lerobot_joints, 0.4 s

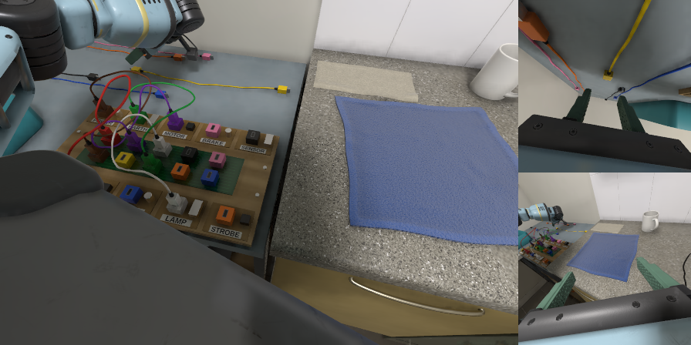R joints 95 110 -56 127 -31 41 -52, 413 -353 1101, 59 70 -40, 77 -64 1, 110. L joints 126 43 -118 54 58 -96 -65, 592 617 920, -18 80 -58, -98 -22 0, 48. Torso joints 374. Base. Head 28 55. Camera 190 34 1265, 51 27 -82, 47 -88 0
{"right_j1.pos": 95.4, "right_j2.pos": 110.4, "right_j3.pos": -56.4, "right_j4.pos": 126.8, "right_j5.pos": -30.8, "right_j6.pos": 40.7, "right_j7.pos": -52.2, "right_grip.pos": 100, "left_j1.pos": 125.5, "left_j2.pos": 43.3, "left_j3.pos": -118.0, "left_j4.pos": 54.2, "left_j5.pos": 57.6, "left_j6.pos": -95.8, "left_j7.pos": -65.0, "left_grip.pos": 43, "t1.pos": 373.8, "forward.pos": 0.0, "left.pos": 0.0, "turn_left.pos": 0.0, "pan.pos": 28.0, "tilt.pos": 55.1}

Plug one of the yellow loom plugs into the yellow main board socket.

{"right_j1.pos": 95.4, "right_j2.pos": 110.4, "right_j3.pos": -56.4, "right_j4.pos": 126.8, "right_j5.pos": -30.8, "right_j6.pos": 40.7, "right_j7.pos": -52.2, "right_grip.pos": 100, "left_j1.pos": 123.0, "left_j2.pos": 42.9, "left_j3.pos": -117.7, "left_j4.pos": 51.3, "left_j5.pos": 57.5, "left_j6.pos": -93.6, "left_j7.pos": -65.1, "left_grip.pos": 25, "t1.pos": 373.8, "forward.pos": 0.0, "left.pos": -0.1, "turn_left.pos": 0.0, "pan.pos": 28.0, "tilt.pos": 55.0}
